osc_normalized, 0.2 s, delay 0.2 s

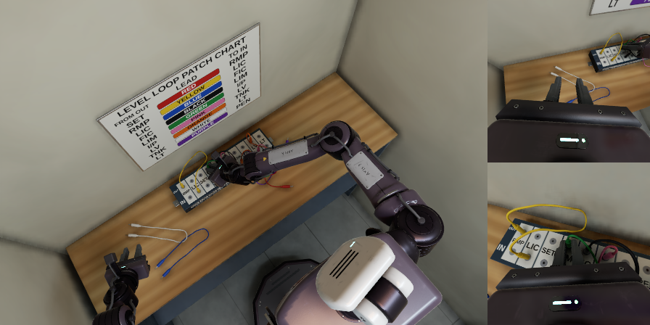R 651 29 68, 67 27 -69, 38 -92 0, 10. L 496 385 237, 67 -24 -70, -34 -94 0, 29. Base. Camera 140 148 1319, 34 -17 -93, -57 -82 -5

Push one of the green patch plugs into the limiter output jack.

[-0.001, -0.001, -0.019, 0.000, 0.000, 0.000, 0.99, 0.000, 0.000, 0.000, 0.000, 0.000, 0.000, 0.48, 0.000, 0.000, 0.000]
